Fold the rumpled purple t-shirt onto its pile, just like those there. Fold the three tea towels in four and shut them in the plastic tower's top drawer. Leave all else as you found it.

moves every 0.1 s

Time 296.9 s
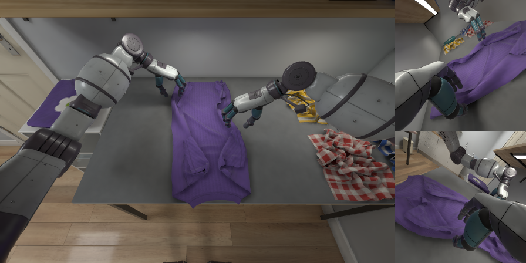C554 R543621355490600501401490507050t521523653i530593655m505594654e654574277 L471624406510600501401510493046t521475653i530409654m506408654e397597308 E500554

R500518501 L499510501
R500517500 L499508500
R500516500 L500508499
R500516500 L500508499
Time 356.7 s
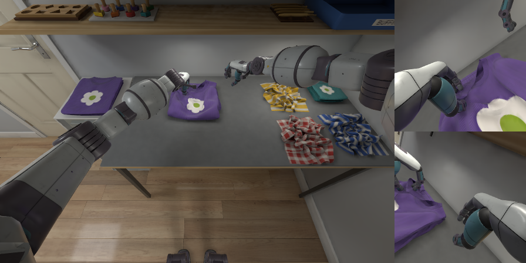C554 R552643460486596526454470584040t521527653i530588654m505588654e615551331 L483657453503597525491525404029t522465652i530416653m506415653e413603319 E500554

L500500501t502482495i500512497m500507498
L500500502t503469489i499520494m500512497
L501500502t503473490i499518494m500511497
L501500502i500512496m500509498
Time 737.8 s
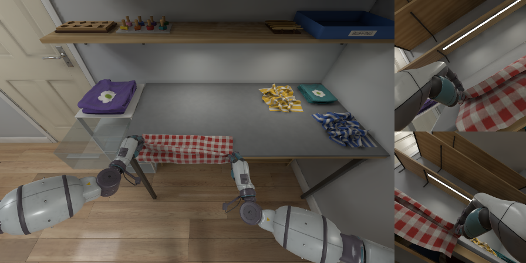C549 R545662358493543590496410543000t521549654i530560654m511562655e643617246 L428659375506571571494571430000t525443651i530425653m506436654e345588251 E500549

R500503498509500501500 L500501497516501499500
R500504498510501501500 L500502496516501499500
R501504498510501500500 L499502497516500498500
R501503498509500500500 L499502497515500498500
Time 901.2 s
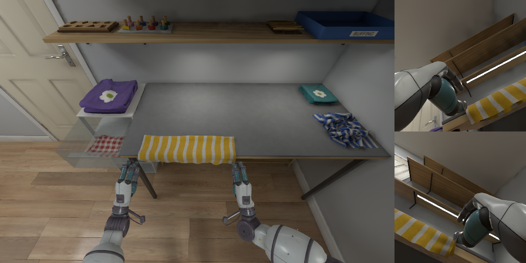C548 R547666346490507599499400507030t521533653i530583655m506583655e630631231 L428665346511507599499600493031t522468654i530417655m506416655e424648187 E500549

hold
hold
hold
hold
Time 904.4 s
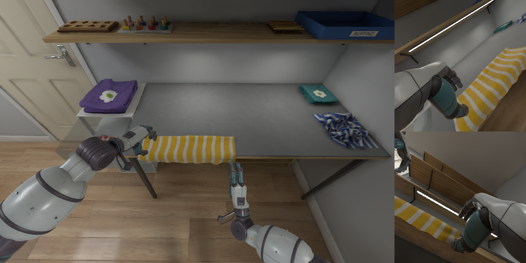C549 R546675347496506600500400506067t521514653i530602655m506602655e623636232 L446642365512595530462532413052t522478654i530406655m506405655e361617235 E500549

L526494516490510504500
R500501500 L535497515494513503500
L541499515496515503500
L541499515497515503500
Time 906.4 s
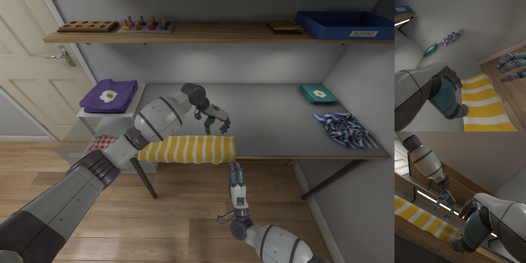C548 R545675348496507600500400507067t521514653i530602655m506602655e622637232 L527647390498600499402498481052t522478654i530406655m506405655e422612314 E500549

L539513503500509501500
L539512504500510500500
L539513503500510500500
L536512503501509501500
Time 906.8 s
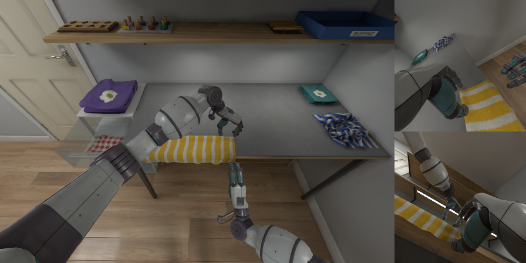C548 R545675348496507600500400507067t521514653i530602655m506602655e622637232 L544653392497600499400497495052t522478654i530406655m506405655e439610319 E500549

L522507502
L508503500500502500500
hold
hold
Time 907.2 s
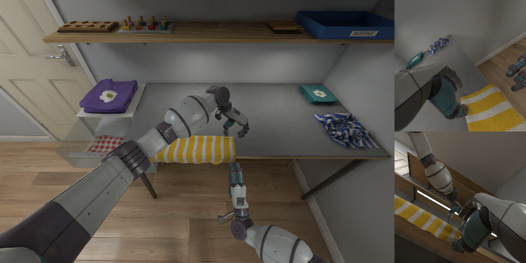C548 R545675348495507600500400507067t521514653i530602655m506602655e622637232 L550654392496600499400496500052t522478654i530406655m506405655e445609321 E500549

hold
hold
hold
hold
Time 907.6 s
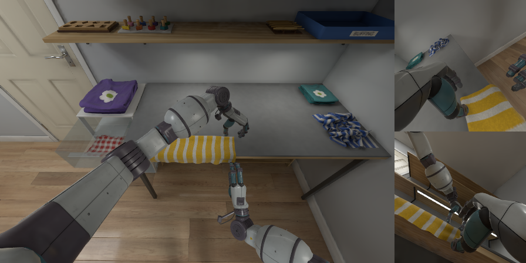C548 R545675348495507600500400507067t521514653i530602655m506602655e622637232 L550654392496600499400496500052t522478654i530406655m506405655e445609320 E500549

R500500500 L500500500
hold
hold
R502500507 L501506499500502500500
R504500513 L502511499500503500500
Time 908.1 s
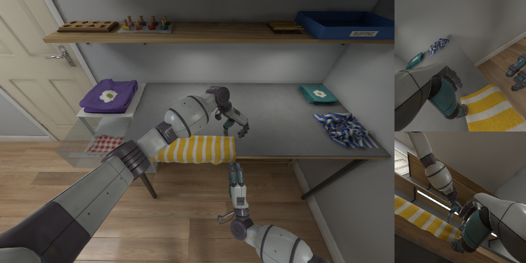C548 R546675349495507600500400507067t521514653i530602655m506602655e622637232 L550655392496600499400496501052t522478654i530406655m506405655e445609321 E500549

R504500516 L502514499500504500500
R504500516 L501512499500504500500
R503500517 L501509499
R501500518 L500505500
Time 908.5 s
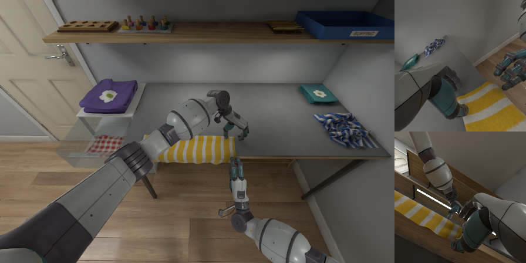C549 R547675356495506600500400506067t521514653i530602655m506602655e621637236 L551660392496600499400496506052t522478654i530406655m506405655e447610320 E500549

R500500519 L500504500
R500500519 L500504500
R500500519 L500504500
R500500518 L500503500
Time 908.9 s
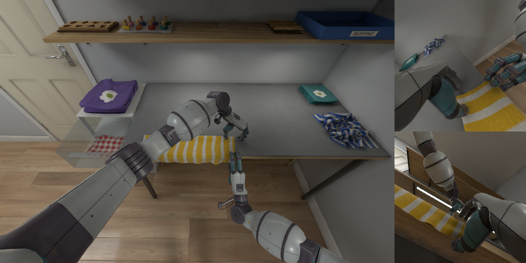C548 R547675364495506600500400506067t521514653i530602655m506602655e619638241 L551662392496600499400496506052t522478654i530406655m506405655e448610320 E500549

R500499519 L500503500
R501500518 L500503500
R500500511
R500500504
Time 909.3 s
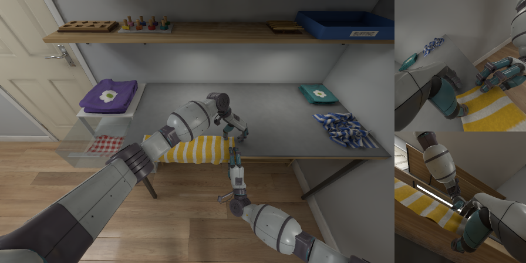C549 R547675371495506600500400506067t521514653i530602655m506602655e617638245 L551663392496600499400496506052t522478654i530406655m506405655e448611319 E500549

hold
hold
hold
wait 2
L499500500
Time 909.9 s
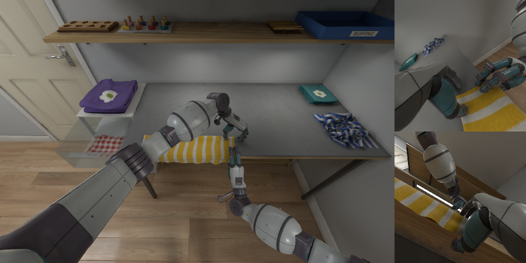C548 R547675371495507600500400507067t521514653i530602655m506602655e617638245 L551663392496600499400496506052t522478654i530406655m506405655e448611319 E500549

hold
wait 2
R500499499t500505500i500497500m500496500
R500498499t500506500i500495500m500495500 L500501500
R500498498t500506500m500495500 L500502500
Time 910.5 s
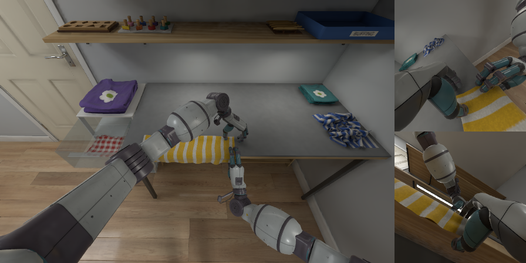C548 R547675370495507600500400507061t521518653i530599655m506599655e617638245 L550663392496600499400496506052t522478654i530406655m506405655e447611319 E500549

R500498498t500504500i500495500m500495500 L500503500
R500498496t500504500i500495500m500495500
R500497495t500499500i500499500m499500500 L500502500
R500498492t500507499i500494499m500497499
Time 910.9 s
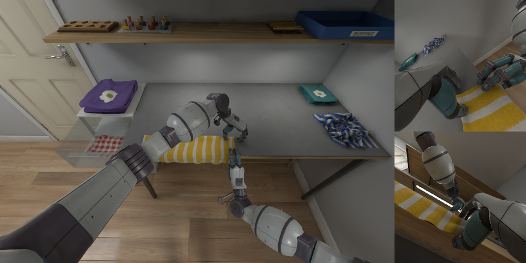C548 R547674369495507600500400507052t521522653i530594655m506594655e618638244 L551664392496600499400496506052t522478654i530406655m506406655e448611319 E500549

R500499490t500501500i500498500m500499500
R500499490t500503500i500497500m500498500
R500498491t500499500i500501500
R500498493500500500500 Lt499500499
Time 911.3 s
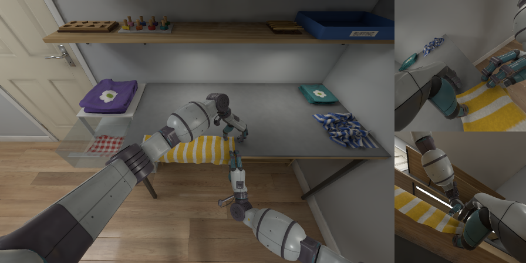C548 R547673365495507600500400507047t521524653i529591655m506592654e620637241 L551664392496600500400496506052t522478654i530406655m506406655e448611319 E500549

R500497495
R500495497
R500495498
R500497498
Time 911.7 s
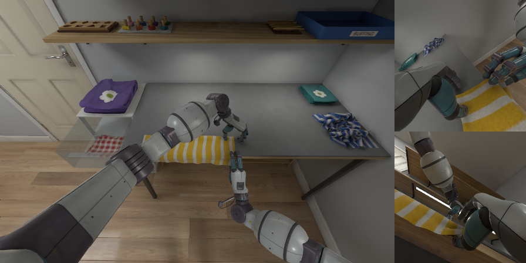C548 R547671363496507600500400507048t521524653i530592654m506592654e621637240 L551664392496600500400496506052t521478653i530406655m506406655e448611319 E500549

hold
R500500500 Lt499500501
hold
Rt500501500i500499500m500498500 Lt500499501i500502500m500502500
Rt500505500i500495500m500495500 L499501500t500496500i500505500m500505500
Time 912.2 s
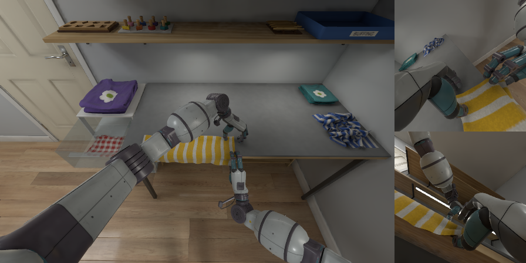C548 R547671363495507600500400507046t521524653i530591654m506591654e621636240 L551664392496600500400496506051t521478654i530407655m506406654e448611319 E500549

R500499499m500495500 L497501501t500494500
R500498499t500504500i500495500m500495500 L496501501i500505500m500505500
R500498499t500503500i500495500m500495500 Lt500495500i500505500m500505500
Rt500503500i500495500m500495500 L497501500t500495500i500505500m500505500
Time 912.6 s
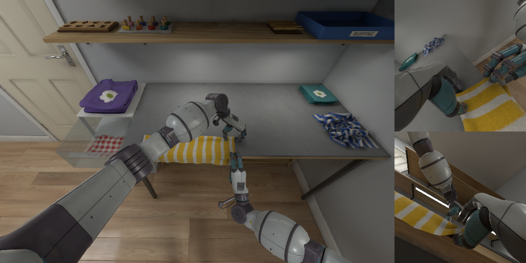C548 R547670362496507600500400507034t522529653i529584655m506584654e622636240 L549664392496600499400496506038t521472654i530413655m506413654e447611319 E500549

R500499499t500504500i500495500m500495500 L497501500t500495500i500505500m500505500
R500498499t500504500i500495500m500495500 L497501501t500495500i500505500m500505500
R500498499t500504500i500495500m500495500 L497501501t500495500i500505500m500505500
R500499499t500504500i500495500m500495500 L497501500t500494500i500505500m500505500
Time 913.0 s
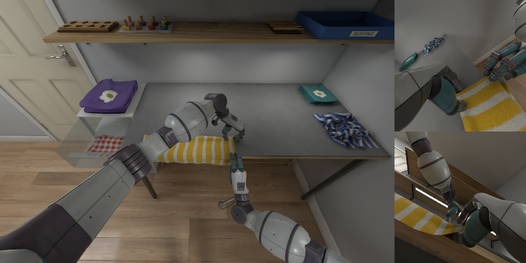C548 R547670362495507600500400507024t522534653i529578655m506578654e622636239 L548664392496600499400496506027t522466654i530418655m506420655e446612319 E500549

R500499499t500504500i500495500m500495500 L497501500t499494500i500506500m500505500
Rt500504500i500495500m500495500 L497501500t499494500i500506500m500505500
R500499500t500504500i500495500m500495500 L497501500t500493500i500506500m500505500
R500498499t499505500i500495500m500495500 L497501500t500493500i500506500m500505500
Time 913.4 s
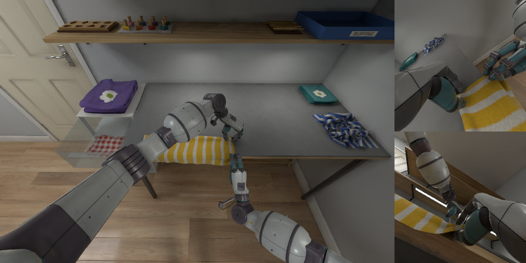C548 R547669362495507600500400507013t522539653i529572655m506571655e623636239 L547664392496600499400496506014t522459654i530425655m506426655e445612319 E500549

R500498499t499505500i500495500m500495500 L497502500t500493499i500506500m500505500
R500499499t500505500i500494500m500495500 L497502500t500493499i500507500m500506500
R500499499t500505500i500494500m500495500 L497502500t500493499i500507499m500506499
R500498499t500505500i500494500m500495500 L497502501i500508499m500506500
